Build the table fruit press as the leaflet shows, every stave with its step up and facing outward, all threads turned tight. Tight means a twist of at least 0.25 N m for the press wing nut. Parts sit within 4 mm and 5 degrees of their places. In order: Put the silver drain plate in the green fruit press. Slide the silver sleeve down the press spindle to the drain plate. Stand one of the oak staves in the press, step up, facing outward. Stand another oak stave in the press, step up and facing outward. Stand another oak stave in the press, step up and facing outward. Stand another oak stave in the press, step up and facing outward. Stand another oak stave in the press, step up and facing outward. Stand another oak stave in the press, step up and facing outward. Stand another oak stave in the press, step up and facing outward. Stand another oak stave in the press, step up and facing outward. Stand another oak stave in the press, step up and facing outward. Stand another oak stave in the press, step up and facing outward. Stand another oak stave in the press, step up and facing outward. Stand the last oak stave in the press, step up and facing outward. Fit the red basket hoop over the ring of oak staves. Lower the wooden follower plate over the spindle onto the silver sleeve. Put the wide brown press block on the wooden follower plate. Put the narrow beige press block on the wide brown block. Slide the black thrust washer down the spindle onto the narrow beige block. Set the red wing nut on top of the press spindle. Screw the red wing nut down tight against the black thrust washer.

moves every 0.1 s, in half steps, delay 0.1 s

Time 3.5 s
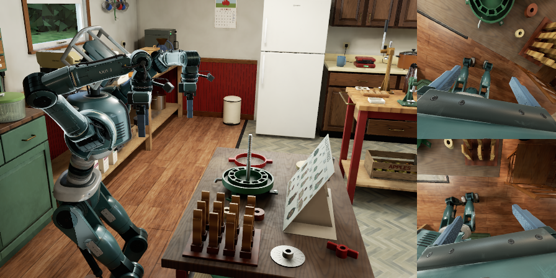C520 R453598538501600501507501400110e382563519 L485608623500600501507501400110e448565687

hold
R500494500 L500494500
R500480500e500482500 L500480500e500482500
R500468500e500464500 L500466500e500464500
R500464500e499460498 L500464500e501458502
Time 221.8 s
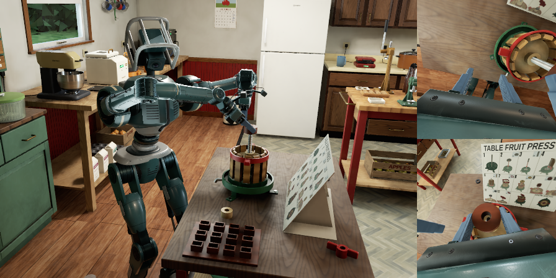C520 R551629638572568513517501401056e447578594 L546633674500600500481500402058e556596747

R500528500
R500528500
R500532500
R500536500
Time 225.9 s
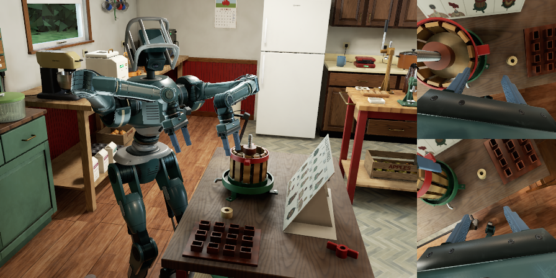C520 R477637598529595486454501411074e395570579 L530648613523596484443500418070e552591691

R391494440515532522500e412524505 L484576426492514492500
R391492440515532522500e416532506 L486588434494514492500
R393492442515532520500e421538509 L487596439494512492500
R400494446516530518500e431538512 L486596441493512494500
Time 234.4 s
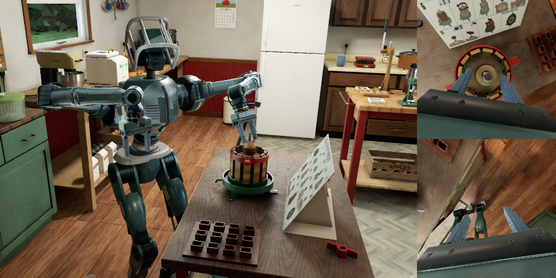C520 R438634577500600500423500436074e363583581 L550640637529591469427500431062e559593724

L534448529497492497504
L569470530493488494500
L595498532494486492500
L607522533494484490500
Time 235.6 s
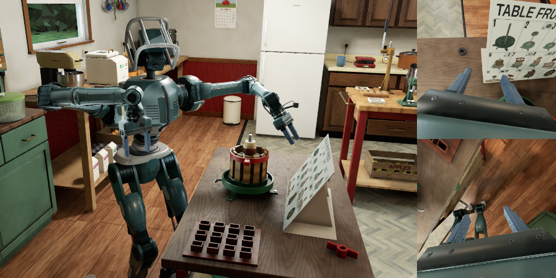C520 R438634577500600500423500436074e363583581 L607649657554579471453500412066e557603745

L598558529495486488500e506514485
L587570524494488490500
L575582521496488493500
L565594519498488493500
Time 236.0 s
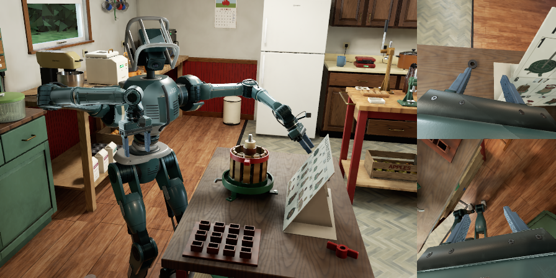C520 R438634577500600500423500436074e363583581 L627663663562574475463500407066e558606742

L560598515498490493500
L554596514498492493500
L548584512498492493500
L533560508
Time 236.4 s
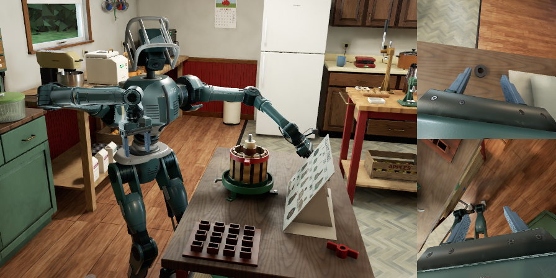C520 R438634577500600500423500436074e363583581 L641684667567571479469501405066e560614734

L518536502497498497500
L506516500
hold
hold
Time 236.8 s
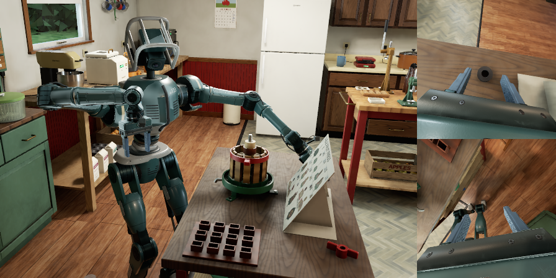C520 R438634577500600500423500436074e363583581 L644691668569569479471500404066e560620729

hold
L500500498
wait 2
L502504499
L507510498
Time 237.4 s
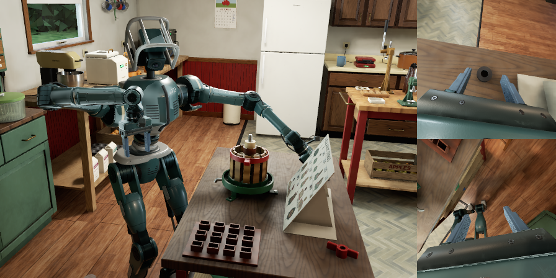C520 R438634577500600500423500436074e363583581 L644691668569569479471500404066e560620729

L513520497502498500500
L517528496
L517528496
L515524498
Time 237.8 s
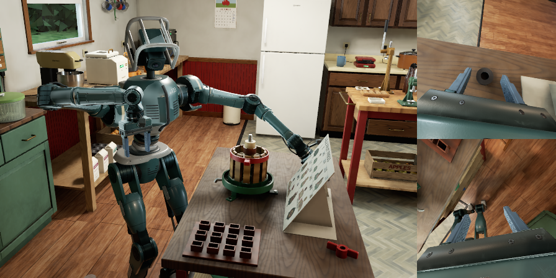C520 R438634577500600500423500436074e363583581 L647695667569569480472500404066e560622724

L511516499
L505508497500500500460
L502504499500500500460
L502500500500500500460
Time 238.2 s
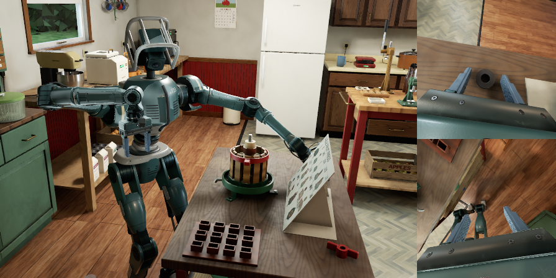C520 R438634577500600500423500436074e363583581 L649698667569569480472500404061e559626719

L500500500500500500460
L500500500500500500460
L500500500500500500490
L500498500500500500490
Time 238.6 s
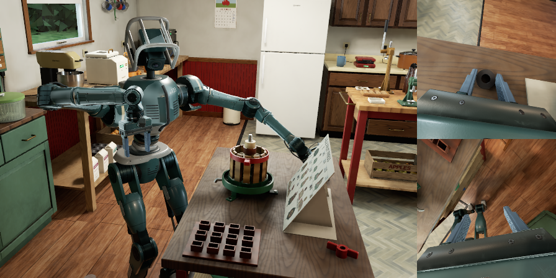C520 R438634577500600500423500436074e363583581 L649699667569569480472501404041e559626719

L496486499500500500490
L492470498
L479444493
L466422487
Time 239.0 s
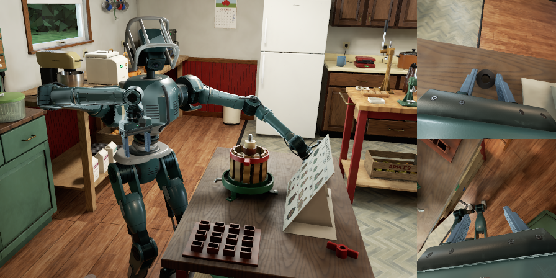C520 R438634577500600500423500436074e363583581 L648694667569570480472501404041e559624721

L452406484e504440550
L445400482500498502500e501446546
L441400481e498456541
L439400481500498500500
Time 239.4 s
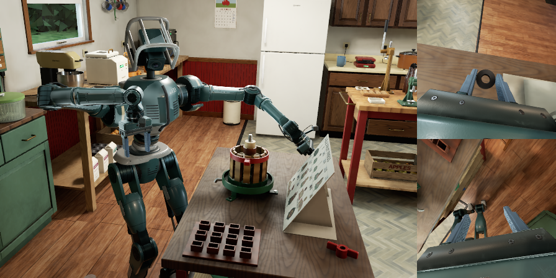C520 R438634577500600500423500436074e363583581 L637674663569570481473500404041e560612732

L435404480
L430414476500498500500
L419428471
L407444468500498500500
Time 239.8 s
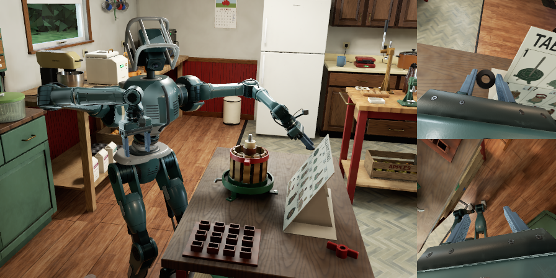C520 R438634577500600500423500436074e363583581 L623654658570569481474500403041e559605738

L399452466500496500500
L393456465
L393458465501498502500e503476470
L393460465501496502500e503468455
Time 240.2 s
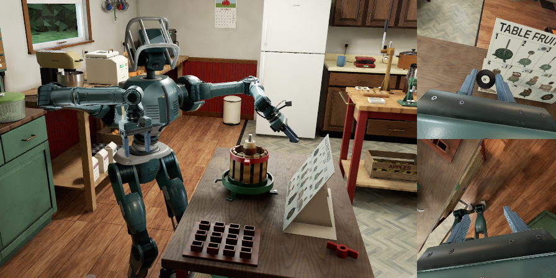C520 R438634577500600500423500436074e363583581 L600643651570569482476500403041e559602737

L394460463
L392460462500498500500
L391458464500498500500
L393460465502498500500
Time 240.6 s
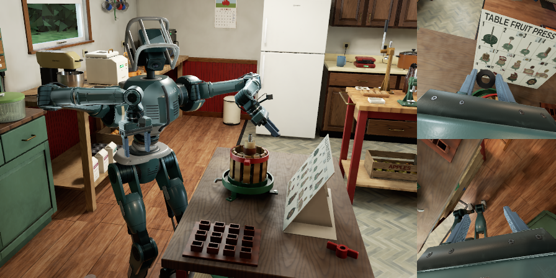C520 R438634577500600500423500436074e363583581 L577634644570569484478500403041e560595727

L397464466501496502500
L403472467e478448424
L426482475e474440446
L452488486500500500500e478454466
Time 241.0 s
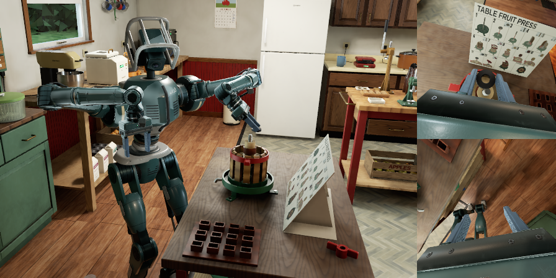C520 R438634577500600500423500436074e363583581 L556627637570570486480500402041e557587710

L477496494e487476484
hold
L500500498500500500500
hold
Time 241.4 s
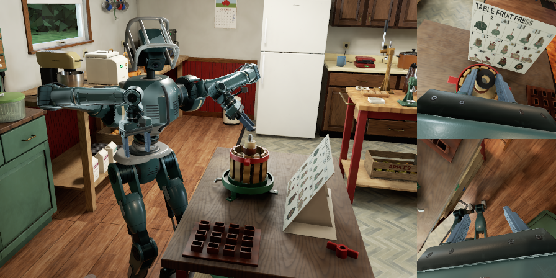C520 R438634577500600500423500436074e363583581 L552626636570570486480500402041e554581706

hold
hold
L501504502
L501510502
L500518500500500498500
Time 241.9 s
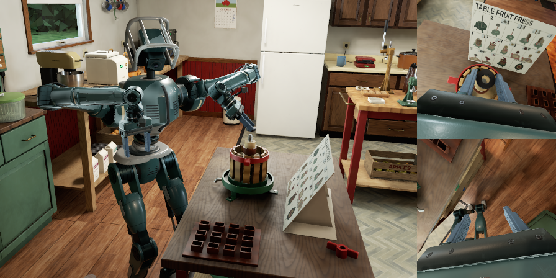C520 R438634577500600500423500436074e363583581 L552627636570570486480500402041e554581706

L500524500
L500528500
L500528502
L500528502
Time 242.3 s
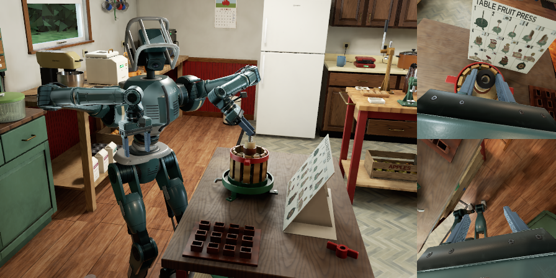C520 R438634577500600500423500436074e363583581 L552632636571569486480501402041e554583705

L500528500
L500524500
L500520500
L500516500
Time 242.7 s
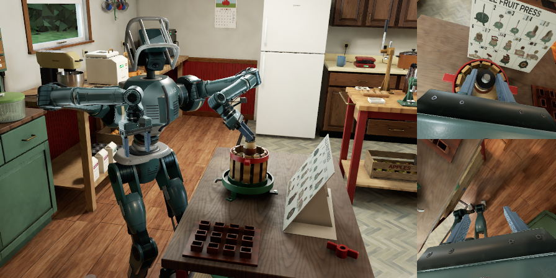C520 R438634577500600500423500436074e363583581 L552638636571569486480500402041e555586704

L500510500
hold
L500504500500500500500
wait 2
L500500500
hold
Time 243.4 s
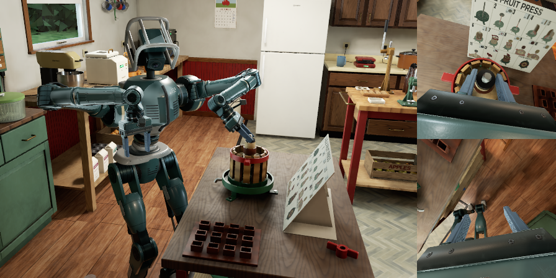C520 R438634577500600500423500436074e363583581 L552639636571569486480500402041e555587704

hold
hold
L500500500500500500517
hold
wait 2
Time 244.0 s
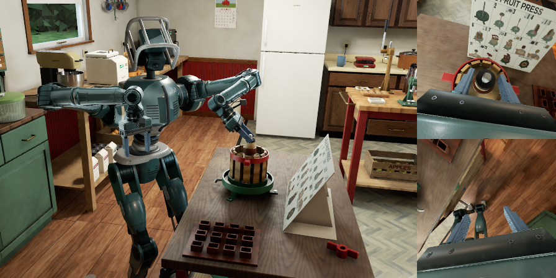C520 R438634577500600500423500436074e363583581 L552639636571569486480500402057e555587704

R500500494500502500487
R498502477497506497500 L494496500
R495504453493510494500 L485488502
R490506425487516493500e484530498 L470474505e489472493
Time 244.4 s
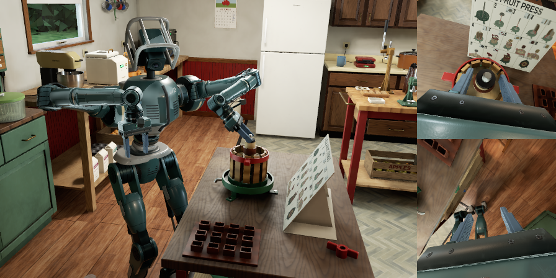C520 R438634574502600498421500439061e362584581 L551639636571569486480500402058e555586703

R486506402482524489500 L462464511500500502500e480448497
R478506389480526489500 L459462523502500509500e478438513
R473506386478528488500 L467470539505500520500e492460539
R469506387476528490500e481532503 L488486563507498537500
